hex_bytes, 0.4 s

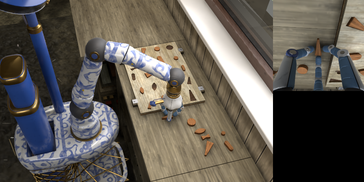R 151 1125 849, -1 100 0, 22 0 97, 29, tips 0 -23 146, 20 11 147, -20 11 147. Base. Camera 1943, 0 75 66, 100 0 0

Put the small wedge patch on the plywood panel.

800800807800800800E0480085B8007B37D88018387DB7FF800800800
